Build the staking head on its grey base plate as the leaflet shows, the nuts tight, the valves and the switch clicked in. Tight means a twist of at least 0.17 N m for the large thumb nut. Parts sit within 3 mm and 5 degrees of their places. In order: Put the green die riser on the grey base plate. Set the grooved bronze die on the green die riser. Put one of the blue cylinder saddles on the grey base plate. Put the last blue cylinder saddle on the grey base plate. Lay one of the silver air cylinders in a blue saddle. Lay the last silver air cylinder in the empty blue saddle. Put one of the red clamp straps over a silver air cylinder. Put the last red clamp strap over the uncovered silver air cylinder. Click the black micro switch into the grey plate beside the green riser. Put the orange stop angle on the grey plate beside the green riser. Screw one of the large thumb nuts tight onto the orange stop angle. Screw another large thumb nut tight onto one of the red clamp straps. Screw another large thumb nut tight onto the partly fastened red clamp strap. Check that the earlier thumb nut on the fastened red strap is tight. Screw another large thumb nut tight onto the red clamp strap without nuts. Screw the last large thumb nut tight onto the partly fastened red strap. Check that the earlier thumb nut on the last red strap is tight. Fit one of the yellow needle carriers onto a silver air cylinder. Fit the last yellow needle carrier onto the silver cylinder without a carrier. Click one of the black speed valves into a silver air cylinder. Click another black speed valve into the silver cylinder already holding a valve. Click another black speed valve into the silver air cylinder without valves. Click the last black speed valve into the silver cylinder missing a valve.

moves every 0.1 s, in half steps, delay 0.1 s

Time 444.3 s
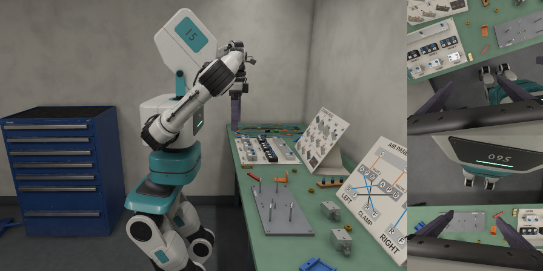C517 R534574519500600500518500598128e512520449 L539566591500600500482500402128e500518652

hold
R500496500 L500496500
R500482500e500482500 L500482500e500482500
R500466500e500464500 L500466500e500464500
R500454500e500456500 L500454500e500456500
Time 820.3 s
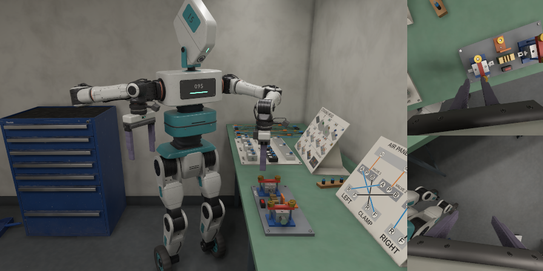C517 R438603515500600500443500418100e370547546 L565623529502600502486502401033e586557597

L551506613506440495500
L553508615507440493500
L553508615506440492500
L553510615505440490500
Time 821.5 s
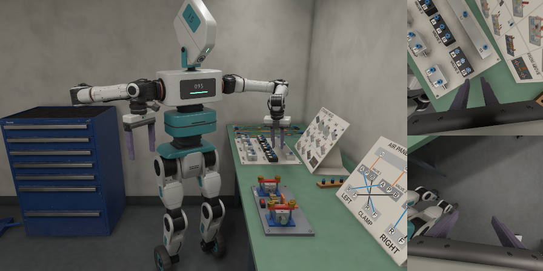C517 R438603515500600500443500418100e370547546 L600627603512598516594494465033e612556661

L552506611499444484500
L552506611499442482500
L552506611499444482500
L552506611498444483500
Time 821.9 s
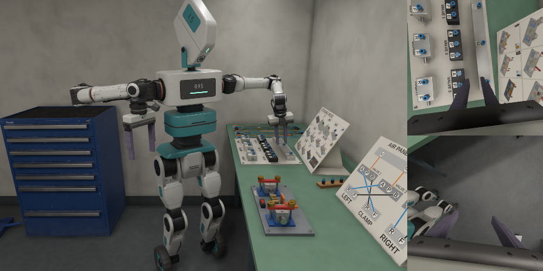C517 R438603515500600500443500418100e370547546 L611629628516596521598482508033e607551684

L552506611496444481500
L552506611498444480500e450474572
L552506611496446479500e447478563
L552506611495446480500e444476560
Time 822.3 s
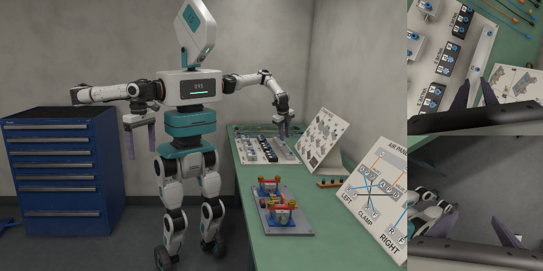C517 R438604515500600500443500418100e370547546 L622630652519594527582470549033e596544703

L552506611494446479500e447478549
L552506611495446477500e453482538
L552506611495446477500e456486535
L553506612494446476500e461490528
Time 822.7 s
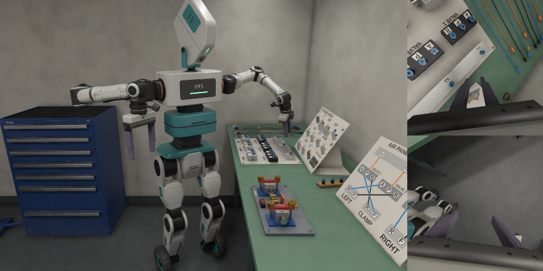C517 R438604515500600500443500418100e370547546 L634632677522592531549462578033e584539714

L554506611492448474500e465494524
L552506611492448474500e470502520
L550504609492448474500e477508516
L552506611491448473500e480510513
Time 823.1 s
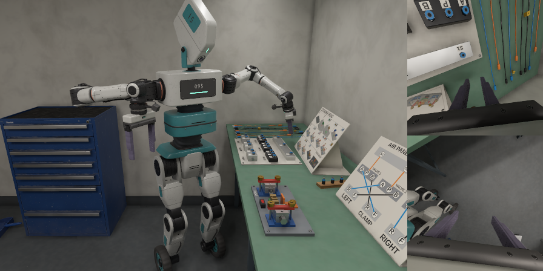C517 R438604515500600500443500418100e370547546 L645633702526590536506462592033e576538719

L552506611492450471500e487514509
L552504611492450471500e493520507
L553504609490450471500e500524503
L552506608488450470500e507528499
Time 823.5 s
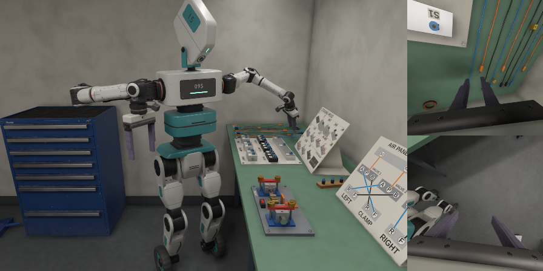C517 R438603515500600500443500418100e370547546 L657634727529587540462472588033e573541722

L552506605490452469500e514532495
L550506604491454470500e519532491
L542510589490460474500e522536485
L536514568492468480500
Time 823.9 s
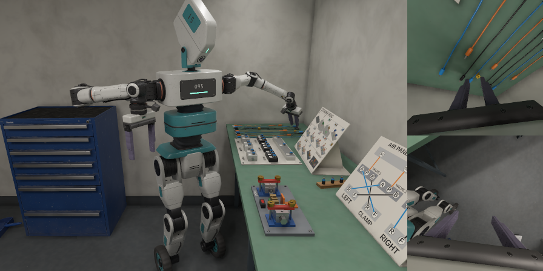C517 R438603515500600500443500418100e370547546 L667636750532583544429491569033e576548720

L525516545496480484500
L516516523499490490500
L507510507
hold
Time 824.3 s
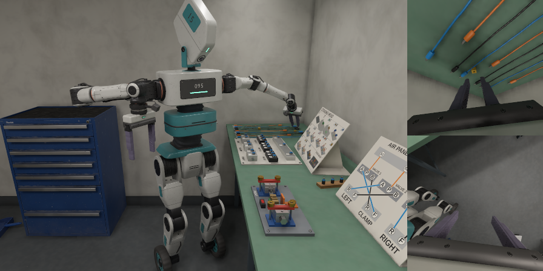C517 R438603515500600500443500418100e370546546 L672639759534582546419500559033e580554717

L501500499500500500500
hold
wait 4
L500512500
L497526500
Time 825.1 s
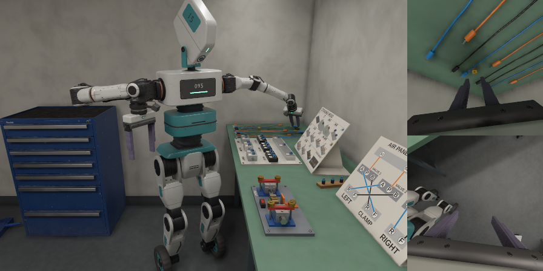C517 R438603515500600500443500418100e370546546 L672639759534582546419500559033e581554717

L499536499
L499540499
L500534500
L499522501
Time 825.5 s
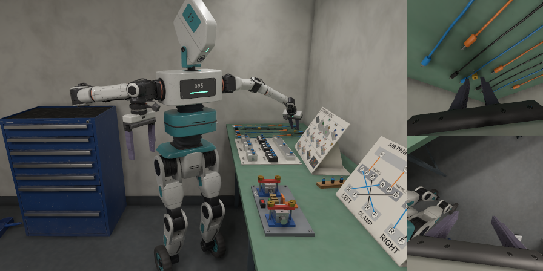C517 R438603515500600500443500418100e370546546 L672647759534582546419500559033e583557715

L500510500
hold
hold
L500498500500500500474
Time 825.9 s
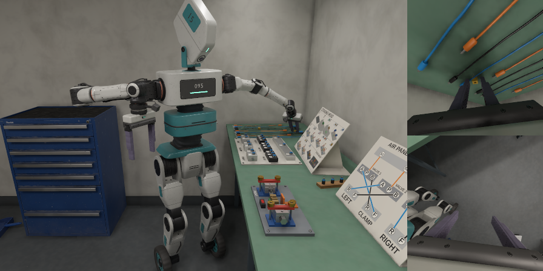C517 R438603515500600500443500418100e370546546 L672650759534582546419501559033e584559714

hold
hold
hold
hold
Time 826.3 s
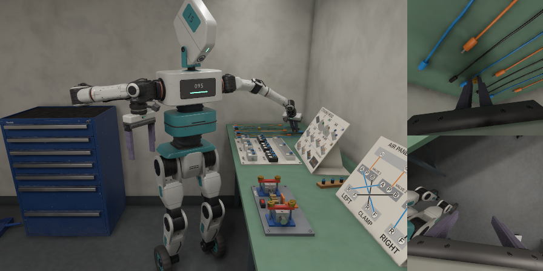C517 R438603515500600500443500418100e370546546 L672649759534582546419501559015e584559714

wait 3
L497482497
L495464489500504503500
L483458453500512508500e474462525
L470460418498518513500e462458530
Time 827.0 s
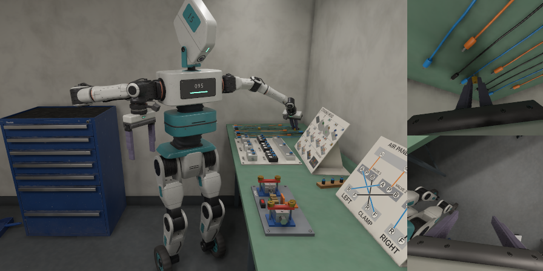C517 R438603515500600500443500418100e370546546 L671645757534582545421499561015e582556716

L462468395497522514500e465462527
L458482385495526518500e474472519
L459490383495528518500
L457492381497528517500
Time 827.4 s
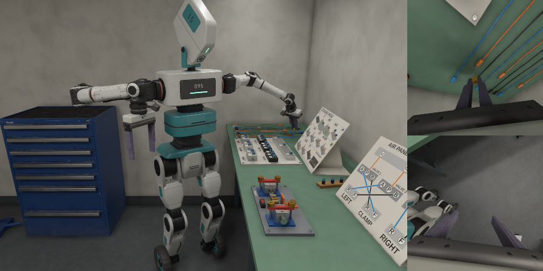C517 R438603515500600500443500418100e370547546 L662638733532587538434492574015e575548721

L456492383495528515500
L456492383494528517500e496490501
L456492383494530517500e501496499
L456492380494530514500e509500495
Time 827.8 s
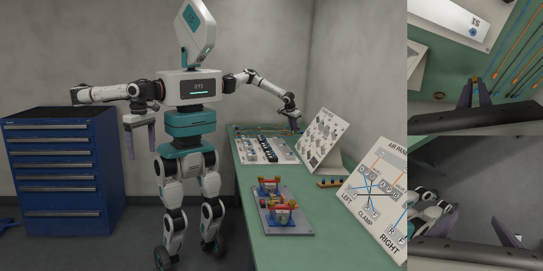C517 R438604516500600500443500418100e370547546 L653636708529591528452488587015e573544722

L456492380495528513500e514498492
L457492381495530513500e523502487
L459490383493530512500e523504487
L457490381491530511500e527506483
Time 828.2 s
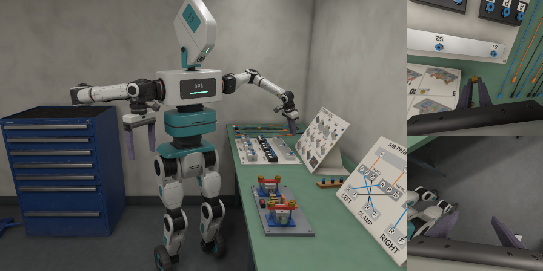C517 R438603515500600500443500418100e370547546 L643634682526595519475488596015e576543720

L456492383493530510500e533504477
Re500508500 L457492384494530508500e541508470
L457492384494530508500e542512466
L457494381493530507500
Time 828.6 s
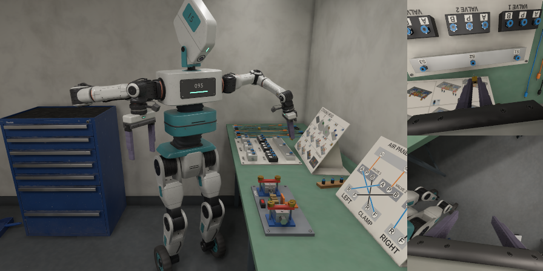C517 R438604515500600500443500418100e370546546 L634632656523597509498492600015e584545715

L457494381493530507500
L457494384493532507500
L457494384491532505500
L456494383490530504500
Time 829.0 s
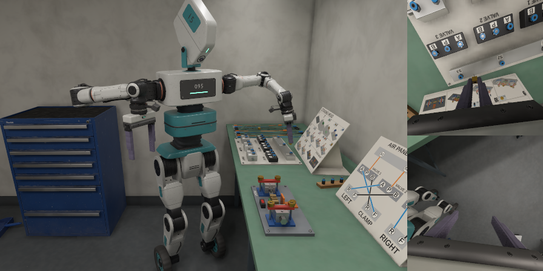C517 R438603515500600500443500418100e370547546 L624631630519598499522497597015e595547704

L456494383491530503500
L459494383491532503500
L459494383490532501500
L457494384490530501500
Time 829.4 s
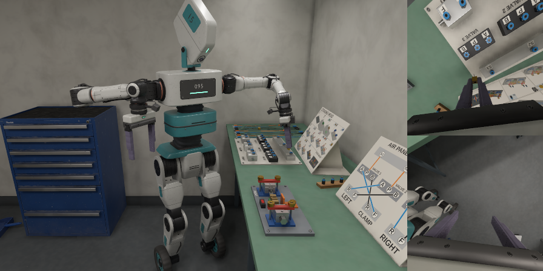C517 R438603515500600500443500418100e370547546 L615629604515598489545503589015e605549688

L456494383489530500500e528504413
L457494381490530498500
L459492383489530497500
L457492384489532497500
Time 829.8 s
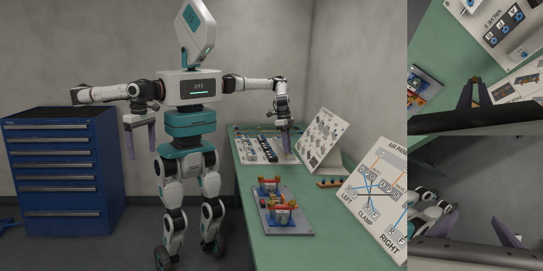C517 R438603515500600500443500418100e370547546 L605628577512597479564509576015e611551667

L457492384489532497500
L456492383489530497500
L457494384487528495500e490500411
L459492383486530494500
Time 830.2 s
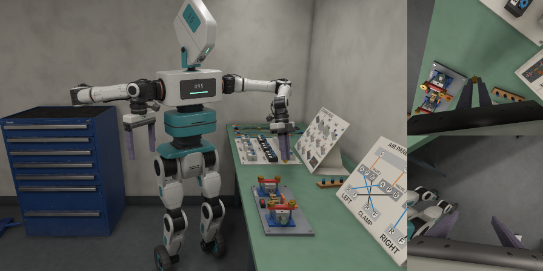C517 R438603515500600500443500418100e370547546 L595626552508595469580512558015e612553647

L459490383488530493500
L459492383488528493500
L459494383488528493500
L459498383486528491500
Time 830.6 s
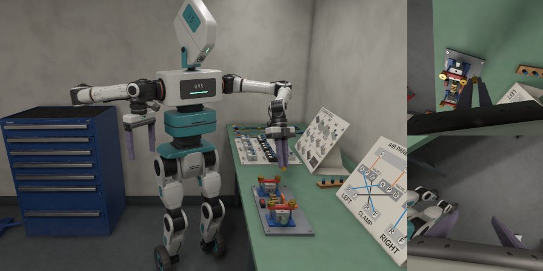C517 R438603515500600500443500418100e370547546 L586625526505591460592512538015e607554626

L459502383485528490500
L460508384485528490500
L461514386485528490500
L461520388486526488500
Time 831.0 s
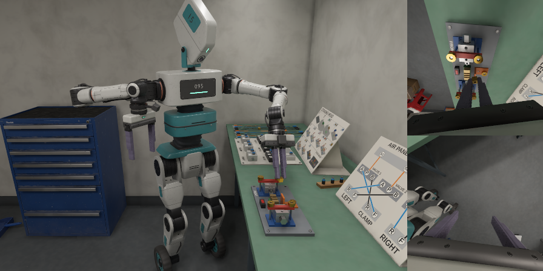C517 R438603515500600500443500418100e370547546 L576626500501587451598508516015e596557608

L466522403488522490500
L473524421489516491500
L486524447490510493500
L494522473495506494500
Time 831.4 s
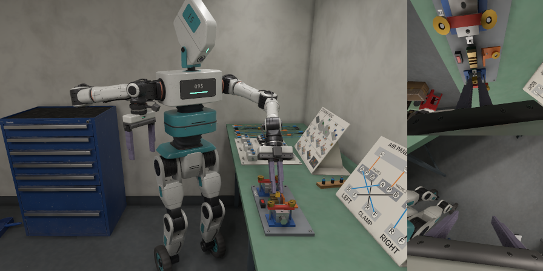C517 R438603515500600500443500418100e370547546 L568631480498583444600502500015e580562593

L502512490
hold
L503502500
hold
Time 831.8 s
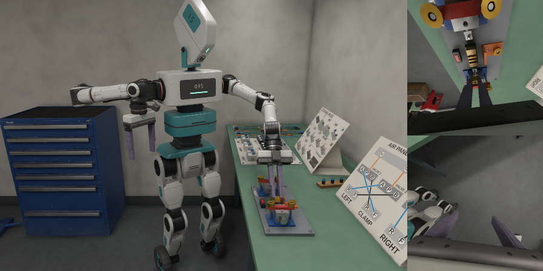C517 R438603515500600500443500418100e370547546 L568633478499582443600500498015e576564590

hold
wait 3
L503510503499500501500
L504520504
L504522504
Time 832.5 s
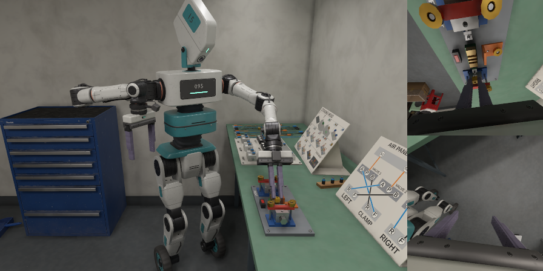C517 R438603515500600500443500418100e370547546 L568634478499582442600500498015e576565591

L501516501
L500510500
hold
hold
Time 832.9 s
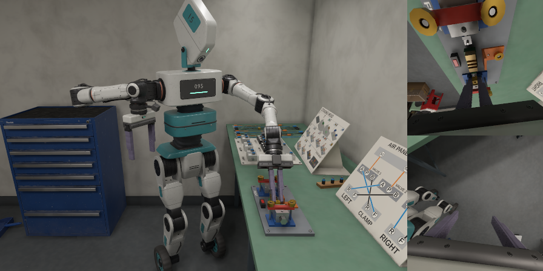C517 R438603515500600500443500418100e370547546 L569637478499581442600500498015e576567591

L500500500
hold
L500504500
L500510500
L500512500
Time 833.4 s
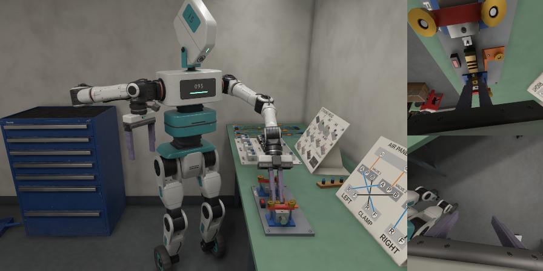C517 R438603515500600500443500418100e370547546 L569638478499582442600500498015e575567591

L500510500
hold
hold
hold
L500500500501500501510
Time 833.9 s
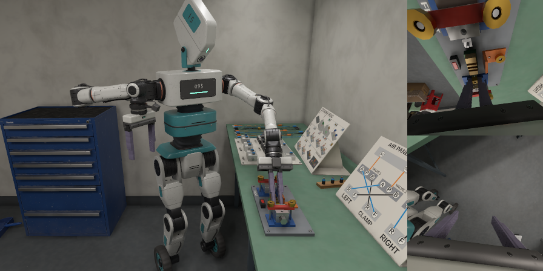C517 R438603515500600500443500418100e370547546 L569640478499581442600500498015e574568591

L500500500501500501509
hold
hold
hold
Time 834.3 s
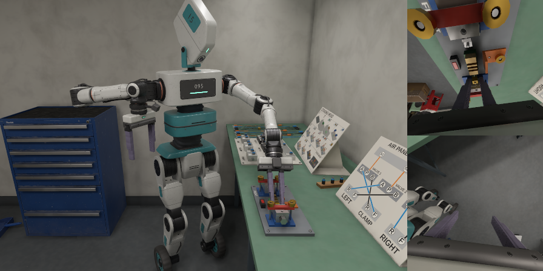C517 R438603515500600500443500418100e370547546 L569640479498582443600501498025e574568591

hold
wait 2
L500480500
L503458506500498500500
L520446536503494503500
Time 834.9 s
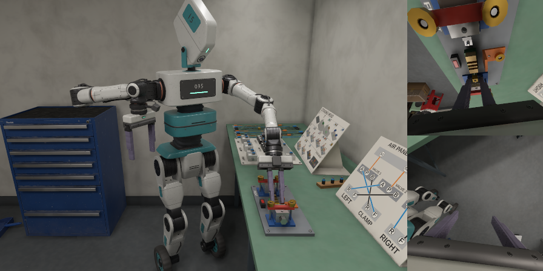C517 R438603515500600500443500418100e370547546 L569637479498582442600501498024e575568591

L536448571507490507510
L549462596510486510500
L554480608511482512500e582470579
L556492612514482512500e571476584
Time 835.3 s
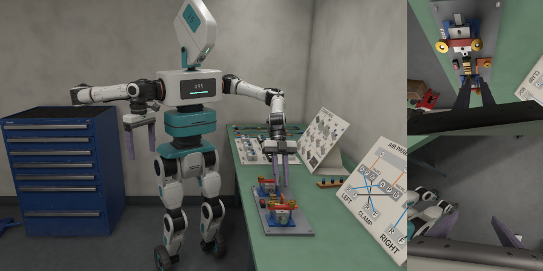C517 R438603515500600500443500418100e370547546 L577628495499584446600506508024e590561602

L554494614514482512500
L556500615514480512500
L557508614514480512500
L557514614512482510500
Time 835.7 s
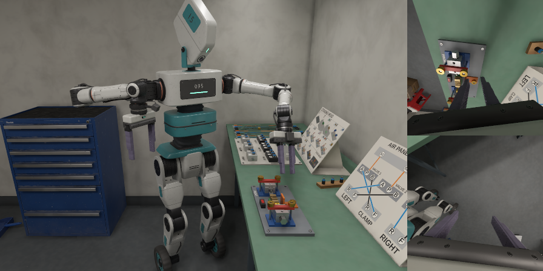C517 R438603515500600500443500418100e370547546 L589627520499589454596513523034e604557621

L554516611512482510500
L548514601511482509500
L540512583511486506500
L529510558510490505500
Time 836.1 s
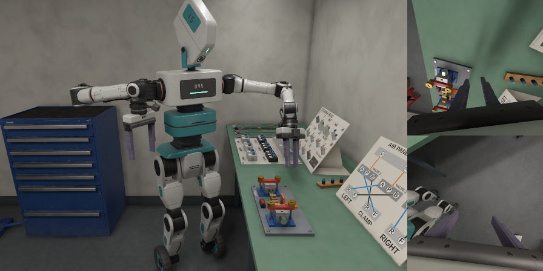C517 R438603515500600500443500418100e370547546 L601629542499592461591517537034e611556641

L517506536506494503500
L508502517
hold
hold
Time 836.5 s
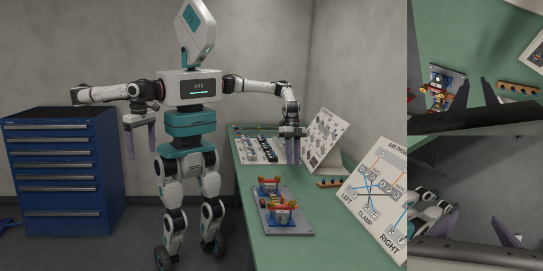C517 R438603515500600500443500418100e370547546 L604631549499593464590517541034e612556648

hold
hold
B500500501
B498500508
B493500521
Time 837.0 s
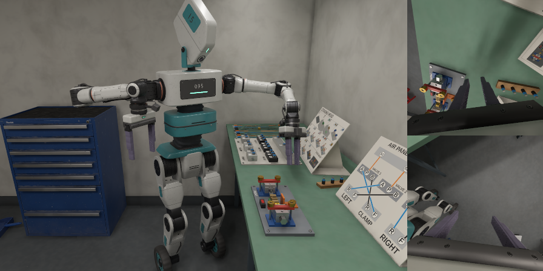C517 R438603515500600500443500418100e370547546 L604631549499593464590517541034e612556648

L503500503500498500500 B489500536
R501498501 B485499548
B482499558
L500500500 B479499566
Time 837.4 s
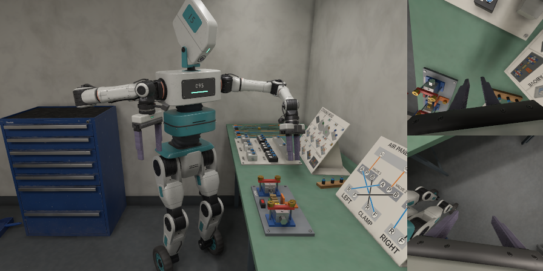C517 R448603516500600500452500413100e377547539 L610631566503593464585517550034e608556665

R501500501 L500500503 B478499570
B478498571
B480498568
B481499562
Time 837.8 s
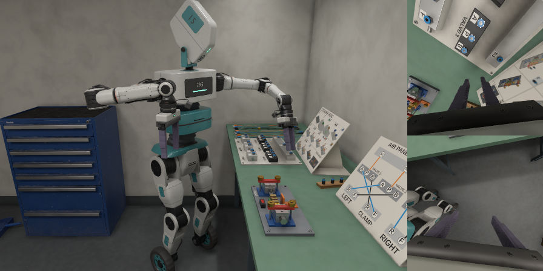C517 R469603520500600500471500404100e395547528 L616631604510593465572517567034e593556700

B484499553
B487499542
R499500499 L500500497 B492500529
B496500514
